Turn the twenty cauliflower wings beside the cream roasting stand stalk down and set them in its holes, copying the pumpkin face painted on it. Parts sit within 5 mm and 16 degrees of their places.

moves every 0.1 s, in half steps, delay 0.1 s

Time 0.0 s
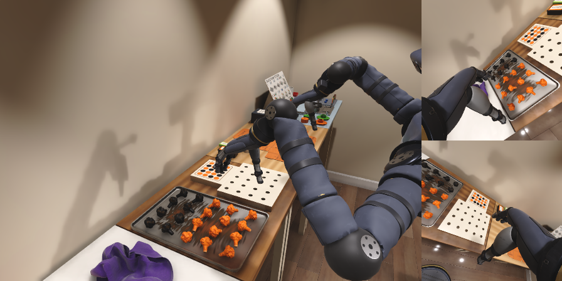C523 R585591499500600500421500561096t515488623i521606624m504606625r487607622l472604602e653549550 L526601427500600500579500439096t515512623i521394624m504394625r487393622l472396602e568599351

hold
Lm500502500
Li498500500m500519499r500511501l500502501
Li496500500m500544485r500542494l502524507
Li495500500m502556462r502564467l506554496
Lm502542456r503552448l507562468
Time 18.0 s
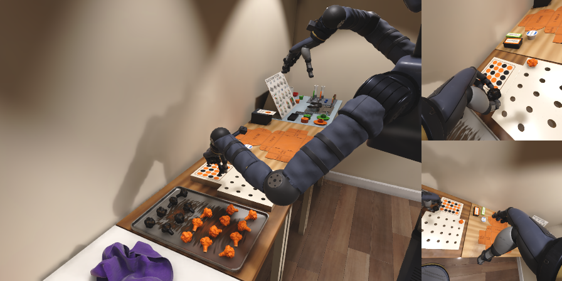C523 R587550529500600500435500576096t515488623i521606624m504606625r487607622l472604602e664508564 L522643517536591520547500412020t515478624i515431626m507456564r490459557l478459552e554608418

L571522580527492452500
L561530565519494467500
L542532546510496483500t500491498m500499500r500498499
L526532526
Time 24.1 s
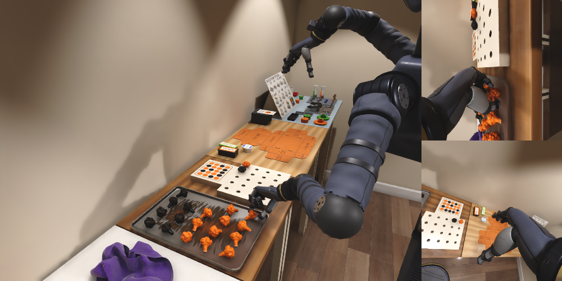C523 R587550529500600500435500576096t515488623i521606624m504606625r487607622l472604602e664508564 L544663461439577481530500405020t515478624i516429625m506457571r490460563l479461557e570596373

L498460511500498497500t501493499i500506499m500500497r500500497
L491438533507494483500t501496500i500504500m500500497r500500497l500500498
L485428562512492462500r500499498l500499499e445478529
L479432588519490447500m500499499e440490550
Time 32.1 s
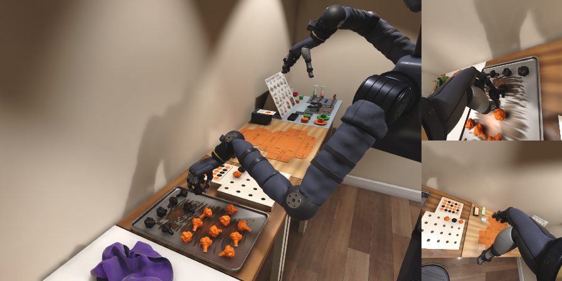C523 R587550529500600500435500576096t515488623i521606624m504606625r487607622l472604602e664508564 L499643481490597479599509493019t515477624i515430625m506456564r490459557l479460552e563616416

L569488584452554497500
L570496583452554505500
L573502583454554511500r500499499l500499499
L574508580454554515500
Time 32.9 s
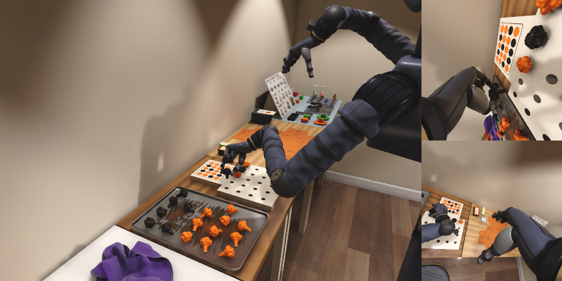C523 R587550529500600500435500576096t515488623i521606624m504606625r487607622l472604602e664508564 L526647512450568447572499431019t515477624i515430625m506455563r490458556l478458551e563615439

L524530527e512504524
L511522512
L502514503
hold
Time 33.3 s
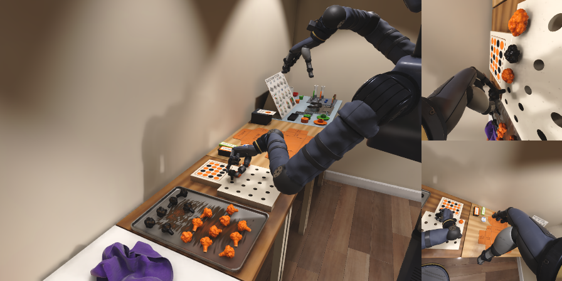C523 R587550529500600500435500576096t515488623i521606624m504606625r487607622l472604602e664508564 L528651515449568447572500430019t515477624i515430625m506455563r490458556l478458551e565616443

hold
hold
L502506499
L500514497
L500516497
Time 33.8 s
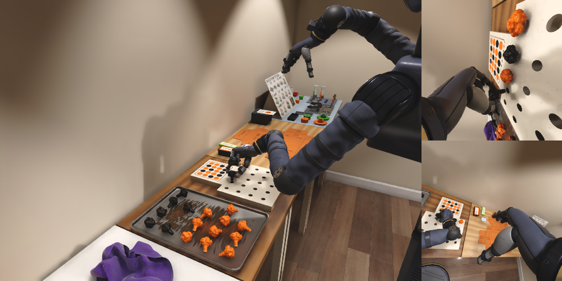C523 R587550529500600500435500576096t515488623i521606624m504606625r487607622l472604602e664508564 L528652514449569448572500430019t515477624i515430625m506455563r490458556l478458551e565616442

L500512500
L500514500
L500516500
L502516499
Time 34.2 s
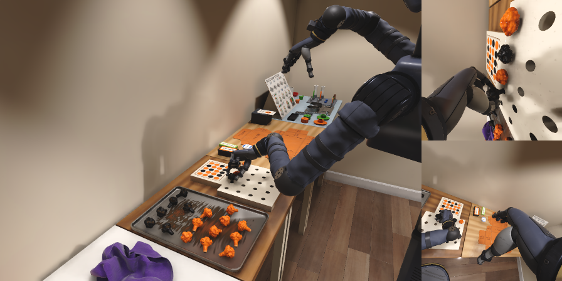C523 R587550529500600500435500576096t515488623i521606624m504606625r487607622l472604602e664508564 L528655514450568447572499430019t515477624i515430625m506455563r490458556l478458551e566617442

L500514500t501494499i501506499
L500510500t500498500i500502500
L500508500t500501500i500499500
Lt500502500i500498500
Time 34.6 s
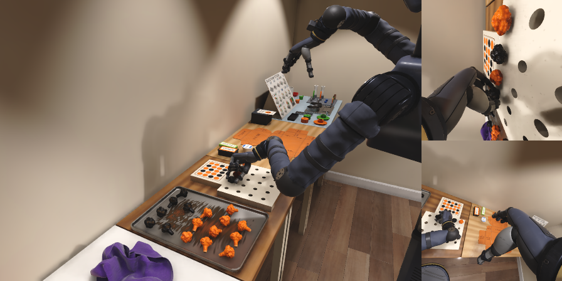C523 R587550529500600500435500576096t515488623i521606624m504606625r487607622l472604602e664508564 L528658514449568448572500430020t515477624i515429626m506455563r490458556l478458551e567618442

Lt500503500i500497500
Lt500504500i500496500
Lt500506500i500495500m500501505r500500503l500502504
Li500496500m500500506r500501504l500501503
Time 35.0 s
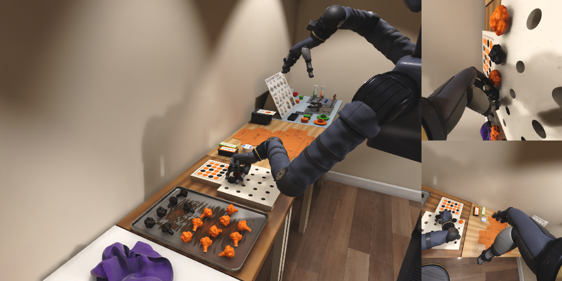C523 R587550529500600500435500576096t515488623i521606624m504606625r487607622l472604602e664508564 L528658514449569448572500430027t515482624i515424626m506455564r490458556l478459551e567618442

Lm500500506r500502507l501502506
Lm500500506r500501504l500500503
L498490497m500501505r500500504l500500503
L492470486m500501504r500500502l500500502
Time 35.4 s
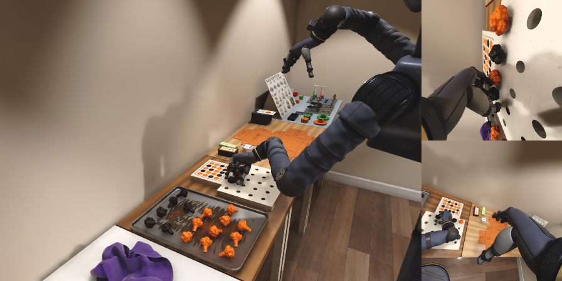C523 R587550529500600500435500576096t515488623i521606624m504606625r487607622l472604602e664508564 L528658514449569448572500430030t515485624i515422626m506456572r490459563l478460557e567617442

L480456465502496499500r500500502
L464456435504490495500r500500502
L449466411507484493500r500500502l501500501
L440476393510480490500e468478410
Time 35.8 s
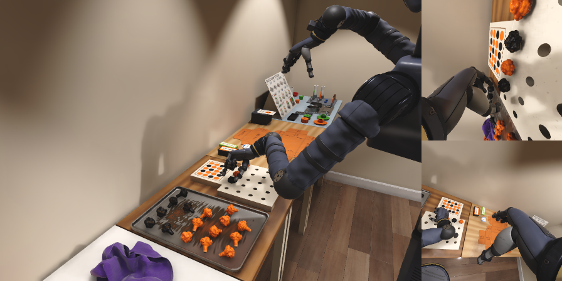C523 R587550529500600500435500576096t515488623i521606624m504606625r487607622l472604602e664508564 L521649501455572447576500435030t515485624i515422626m506457574r490459565l478460558e562615431

L437486386513478491500r500501501e472472402
L435494384511478492500l500501501e479470400
L435502384511478492500
L434508385513478494500
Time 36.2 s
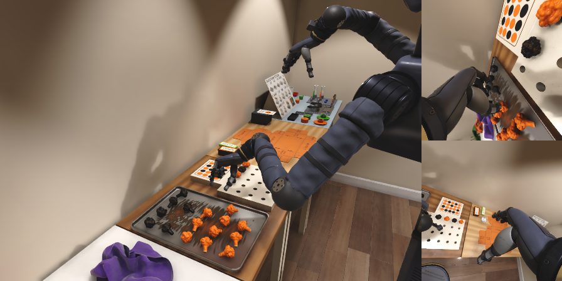C523 R587550529500600500435500576096t515488623i521606624m504606625r487607622l472604602e664508564 L510648480467578447584500446030t515485624i515422626m506457574r490460566l479461559e557609409

L438512392511482495500
L449516406509486496500
L460518426506490498500
L470518448
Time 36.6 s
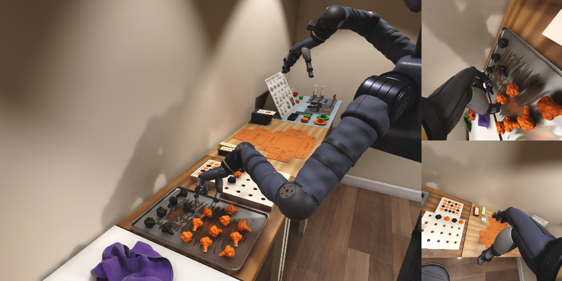C523 R587550529500600500435500576096t515488623i521606624m504606625r487607622l472604602e664508564 L498651458477584451590500457030t515485624i515422626m506457574r490460566l479461560e557602394

L483516468
L491514484
L498508494
hold
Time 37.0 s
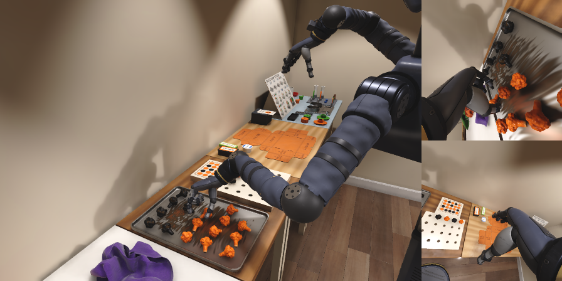C523 R587550529500600500435500576096t515488623i521606624m504606625r487607622l472604602e664508564 L494654451477584451591500458030t515485624i515422626m506457574r490460566l479461560e557600391

L500500500
hold
hold
L501516502
L501532502499498498500
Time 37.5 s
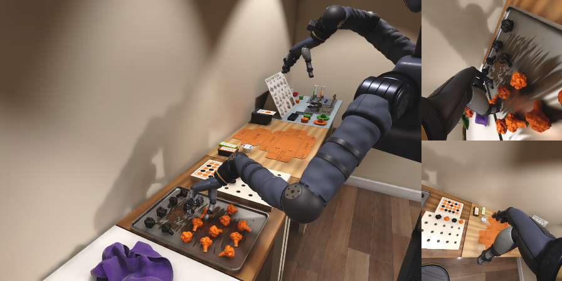C523 R587550529500600500435500576096t515488623i521606624m504606625r487607622l472604602e664508564 L494655451477584451591500458030t515485624i515422626m506457574r490460566l479461560e558601391

L500536500
L500530500t500496500i500504500
L500520500t500488500i500512500
L500510500t500488500i500512500
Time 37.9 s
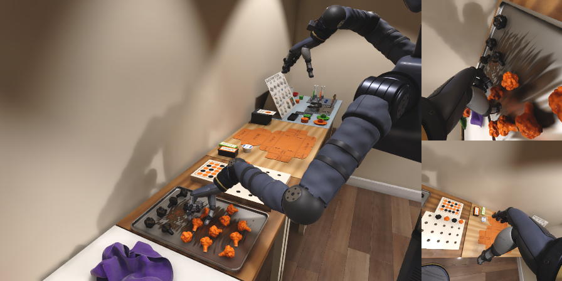C523 R587550529500600500435500576096t515488623i521606624m504606625r487607622l472604602e664508564 L494662451478584450591499459025t515481624i515426626m506457574r490460566l479461560e559604393

Lt500499500i500502500
Lt501497499i501504498m500500499r500500499l500500499
Lt501493498i501508497m500500497r500500497l501500497
Li501508498
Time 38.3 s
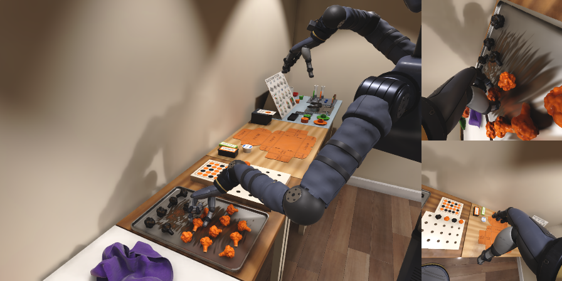C523 R587550529500600500435500576096t515488623i521606624m504606625r487607622l472604602e664508564 L494662451478584450591499459021t515479624i515429625m506457573r490460566l478461559e559604393

L500496500503500500500t501491499i501508499m500500497r500500497l501499497
L503474505504502499500m500500497r500500497l501499497e491484491
L508452511508504497500t500492499m500500497r500500497e486474483
L517436527522514487500m500500497r500500497l500500498
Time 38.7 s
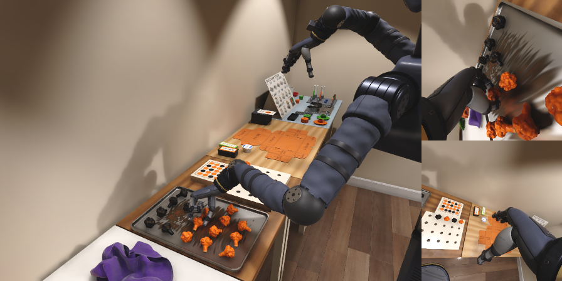C523 R587550529500600500435500576096t515488623i521606624m504606625r487607622l472604602e664508564 L495657453478586453591500458019t516477624i515431625m507457569r490460561l479460555e558601391

L528432546540524477500t500491498i501509498m500500497r500500497l500500498
L537436567551532469500
L545450581554536462500m500500497r500499497l500499498
L546464590555536456500
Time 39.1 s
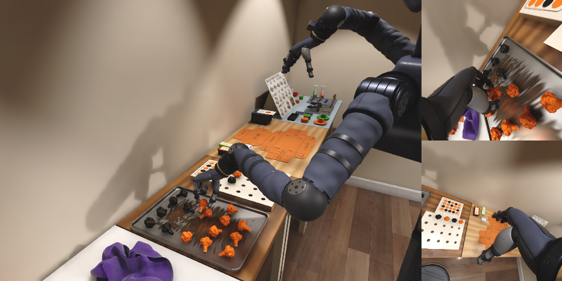C523 R587550529500600500435500576096t515488623i521606624m504606625r487607622l472604602e664508564 L503645467492599488579499439018t515477624i515431625m507456566r490460558l479460553e556591383

L547478594553536453500
L545492598549536448500m500499498r499499499l500499499
L544504597546534448500
L538516588537528455500
